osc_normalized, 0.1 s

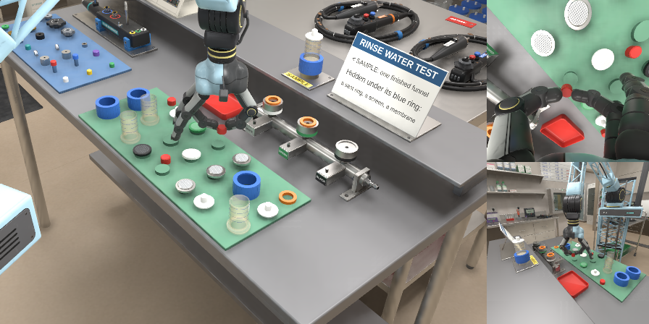R 734 -117 906, 0 0 -100, -44 90 0, 14, tips 0 -22 158, 30 100 173, 0 16 160, -30 101 173. Camera -231 -595 1626, 73 32 -60, 42 -91 4

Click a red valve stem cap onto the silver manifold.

[-0.013, -0.148, 0.034, -0.010, 0.001, -0.059, 1.00, 0.000, 0.000, 0.000, 0.000, 0.000, 0.000, 0.000, 0.000, 0.000, 0.000, 0.000, 0.000]
